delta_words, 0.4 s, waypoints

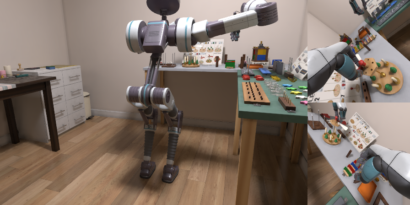R 695 -27 1922, 0 100 0, -10 0 99, 24, tips 21 36 153, 34 80 154, 9 80 154. L 381 19 2237, 12 98 17, -96 7 28, 6, tips 21 -39 153, 24 -75 155, 9 -56 79. Base. Camera 1032, -1 26 97, 100 2 0

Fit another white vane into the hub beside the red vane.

R right 0 open 1t500500500i500501500m500501500 L right 1 up 19 away 4 open 2t500500500i499498500m500499506 B500500500
